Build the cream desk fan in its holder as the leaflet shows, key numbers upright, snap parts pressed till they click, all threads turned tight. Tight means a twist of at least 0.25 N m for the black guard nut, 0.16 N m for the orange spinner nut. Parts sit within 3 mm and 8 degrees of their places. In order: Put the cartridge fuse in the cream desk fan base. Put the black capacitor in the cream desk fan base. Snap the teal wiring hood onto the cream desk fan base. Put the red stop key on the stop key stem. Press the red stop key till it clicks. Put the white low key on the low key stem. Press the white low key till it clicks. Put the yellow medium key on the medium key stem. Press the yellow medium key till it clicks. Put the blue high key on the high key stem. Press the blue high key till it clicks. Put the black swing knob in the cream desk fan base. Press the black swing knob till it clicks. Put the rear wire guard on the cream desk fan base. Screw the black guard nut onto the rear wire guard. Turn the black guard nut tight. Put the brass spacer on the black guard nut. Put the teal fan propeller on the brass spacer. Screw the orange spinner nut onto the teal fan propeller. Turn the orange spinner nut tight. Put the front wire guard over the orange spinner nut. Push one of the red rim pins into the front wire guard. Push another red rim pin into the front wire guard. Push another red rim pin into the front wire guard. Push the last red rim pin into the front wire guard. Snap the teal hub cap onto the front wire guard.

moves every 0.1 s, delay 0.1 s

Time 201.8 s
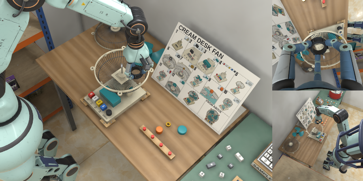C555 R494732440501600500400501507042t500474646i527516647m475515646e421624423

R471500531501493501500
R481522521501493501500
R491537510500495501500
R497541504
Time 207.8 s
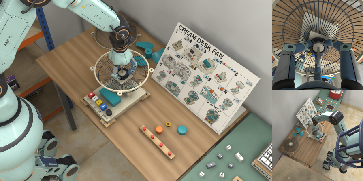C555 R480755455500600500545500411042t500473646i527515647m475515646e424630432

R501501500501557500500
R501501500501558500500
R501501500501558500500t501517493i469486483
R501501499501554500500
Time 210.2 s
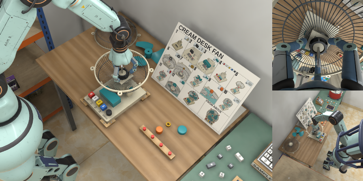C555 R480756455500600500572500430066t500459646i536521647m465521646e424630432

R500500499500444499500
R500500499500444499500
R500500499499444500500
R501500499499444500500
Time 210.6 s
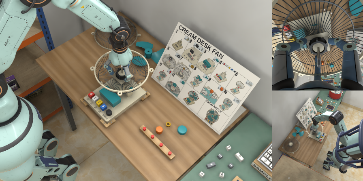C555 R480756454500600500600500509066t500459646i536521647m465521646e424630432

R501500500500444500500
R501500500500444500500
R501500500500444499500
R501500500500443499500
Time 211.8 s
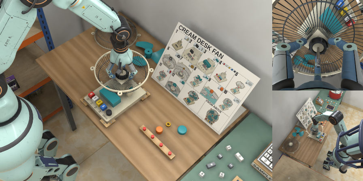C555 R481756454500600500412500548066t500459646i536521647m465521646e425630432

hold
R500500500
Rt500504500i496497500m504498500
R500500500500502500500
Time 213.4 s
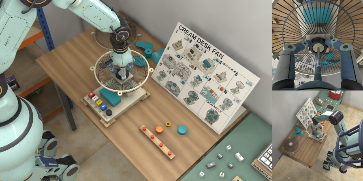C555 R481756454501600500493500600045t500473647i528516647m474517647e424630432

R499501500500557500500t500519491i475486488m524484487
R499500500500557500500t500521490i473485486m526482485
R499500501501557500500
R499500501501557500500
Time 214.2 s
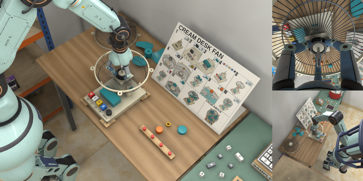C555 R480756454500600499600500491042t500474646i527515646m476517646e424630432

R500500501501557501500
R501500501501557501500
R501500501501556500500
R501500501501557500500
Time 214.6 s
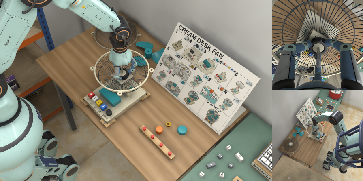C555 R480756455500600500551500414042t500474646i527515646m476517646e425630432

R501500501501557500500i472487486m525480485
R501500500501556500500
R501500500501557500500
R501500500501557500500
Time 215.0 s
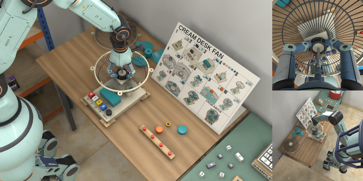C555 R480756455500600500467500405042t500474646i527515646m476517646e425630432

R501500499501552500500
R501500499500533500500
hold
R500500500
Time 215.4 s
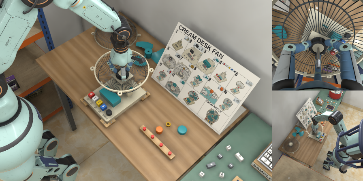C555 R481756455499600500420499441042t500474646i527515646m475516646e425631432

R500500500501500499500i472488487m525480485
hold
hold
R500500500500498500500t500516494i478491491m520485490
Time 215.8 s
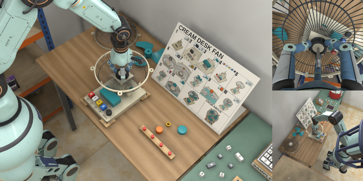C555 R481756455500600500419500442042t500474646i527515646m475516646e425630432

R500500500500496500500t500505498i492497498m507494498
R500500500501495499500t500499500i501500500m499501500
R500500500501495499500t500497500i503501500m498502500
R500501500500496500500t500495500i505502500m496503500
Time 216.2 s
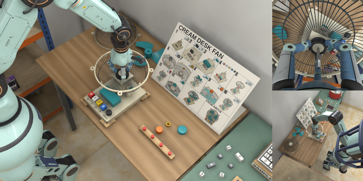C555 R481756455500600500422500438043t500472646i526516646m474516647e425630432

R500501500500492500500t500487500i511506500m490506500
R500500500500473500500i507504500m492504500
R499499500500454499500t500493500i504502500m495502500
R499500501500446499500
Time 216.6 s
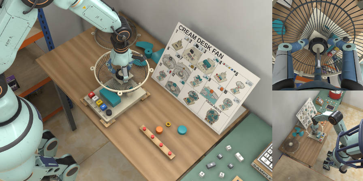C555 R481756455500600500437500423064t500461646i535520647m466521647e425630432

R499500500500444500500
R499500500499444500500
R499500500500444500500
R499500500500444500500
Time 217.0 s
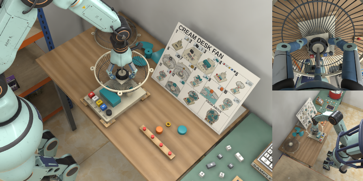C555 R480756455500600500525500403066t500459646i536520646m465521647e425630432

R500500499500443500500
R500500499500443500500
R500500499500443499500
R499500499500444499500
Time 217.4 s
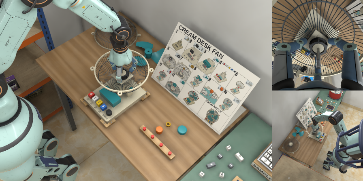C555 R480756455499600500584500446066t500459646i536520646m465521647e425630432

R500500499499443500500
R501500499499444500500
R501500499500443500500
R501500499500444500500
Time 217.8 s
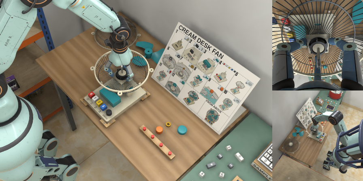C555 R480756454500600499596500529066t500459646i536520646m465521647e425630432

R501500500500444500500
R501500500500443500500
R501500500499444499500
R501500500499444499500
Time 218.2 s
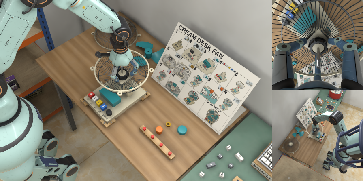C555 R480756454500600500541500591066t500459646i536520646m465521647e425630432

R500500500500444500500
R501500500500443500500
R501500500500444500500
R500500501499445500500
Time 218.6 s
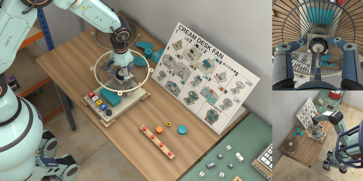C555 R481756454500600500458500591066t500459646i536520646m465521647e425630432

R500500501499448499500
R500500501500467499500
R500500500
R500500500500498500500
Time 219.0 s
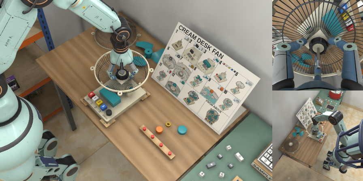C555 R481756454501600500409500542066t500459646i536520646m465521647e425630432

hold
R500500500500501500500t500505500i496498500m504497500
R500500500500503500500
R500500500500504500500t500505500i496498500m504497500
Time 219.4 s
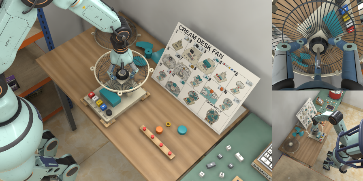C555 R481756454500600500409500541064t500460646i535520647m466520647e425630432

R500500500500504500500t500505500i496498500m505497500
R500500500500504500500t500505500i496498500m505497500
R500500500500505500500t500505500i496498500m501499500
R500500499500508500500t500505500i499500500
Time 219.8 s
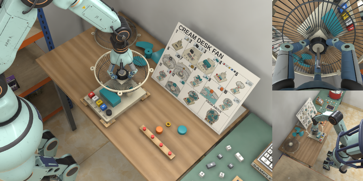C555 R481756454501600500412500547052t500468646i530517647m470518647e425630432

R500500499500526500500t500503499i495497499m506496498
R500500499500546501500t500510496i485491494m518489493
R499500499501556501500t500518493i476486489m527484487
R500500499501556500500t500519492i475486487m525484487
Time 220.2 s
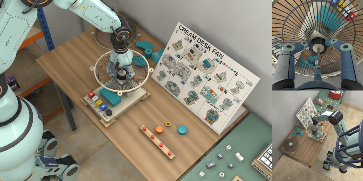C555 R481756454500600500436500577044t500472646i526515646m474516646e425630432

R499500499500556500500
R499500499500556500500
R499500499500557500500t500517493
R499500499500556500500
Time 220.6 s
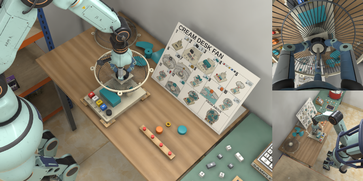C555 R481756454500600500516500599042t500473645i527514646m475516646e425630432

R499500500500557500500
R499500500500557501500
R499500500500557501500
R499500501500557500500
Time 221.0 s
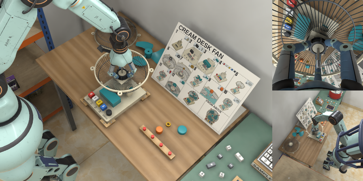C555 R480756454500600500585500553042t500473645i527514646m476516646e425630432

R499500501500556500500
R499500501501556500500
R499500501501556500500i474487487m523483488
R500500501501556501500
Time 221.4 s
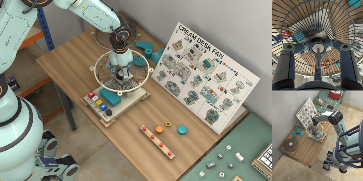C555 R480757454500600500596500470042t500473645i527514646m476516646e425630432

R500500501501556501500
R500500501501556500500
R500500501500555500500
R501500501501555500500
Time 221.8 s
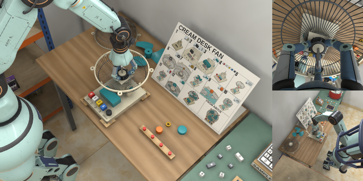C555 R480757455500600500540500408042t500473645i527514646m476516646e425630432

R501500501501557500500
R501500500501556500500
R501500500501556500500
R501500500500553500500
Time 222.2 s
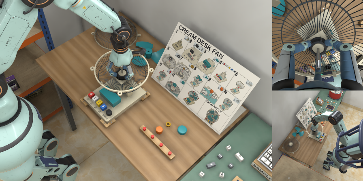C555 R480757455499600500458500409042t500473645i527514646m476516646e425631432

R501500500500533500500
Ri473488487m522483488
hold
R500500500500500499500
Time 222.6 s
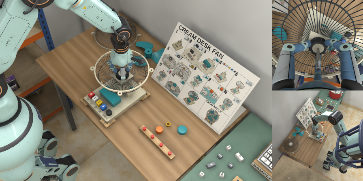C555 R481757455499600500419499441042t500473645i527514646m475516646e425631432

hold
hold
R501500500500498500500t500513495i479491491m517487492
R500500501500496500500t500504499i493497498m506495498
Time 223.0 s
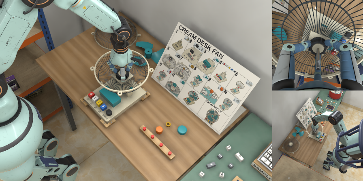C555 R481757455500600500419500441042t500473645i526515646m475516646e425631432

R500500501500496499500t500499500i501500500m499501500
R500500500500496499500t500497500i503501500m497502500
R500501500500495500500t500495500i505502500m496503500
R500501500500491500500t500488500i510505500m491505500
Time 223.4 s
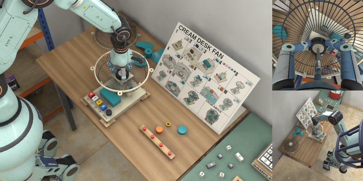C555 R481757455500600500423500437046t500471646i527516646m473517646e425631433

R500500500500474500500i507504500m492503500
R499499501500454500500t500494500
R499500501500445500500t500498501
R499500500500443500500
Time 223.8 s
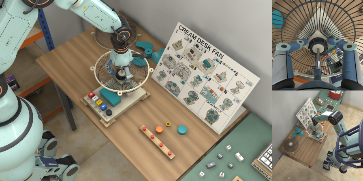C555 R481757455500600500453500412065t500460646i535520646m465520646e425631433

R499500499500443500500
R499500499500444500500
R499500499500444500500
R499500499500444500500
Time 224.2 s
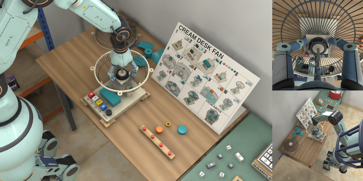C555 R480757455499600500536500407066t500459647i536520646m464520646e425631433

R500500499500444500500
R500500500500444500500
R500500500500443500500
R500500499500444500500
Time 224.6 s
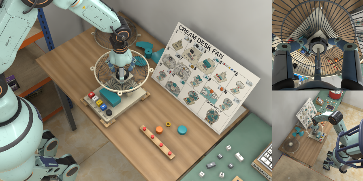C555 R480757454500600499594500466066t500459647i536520646m464520646e425630433

R501500499500443500500
R501500499500444500500
R501500499500444500500
R501500499500443499500
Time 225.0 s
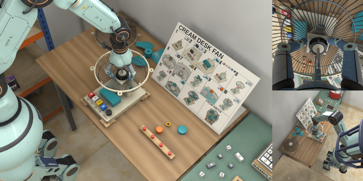C555 R480757454500600500588500548066t500459647i536520646m464520646e425630432

R501500500500443499500
R501500500499444500500
R501500500499443500500
R501500500500443500500
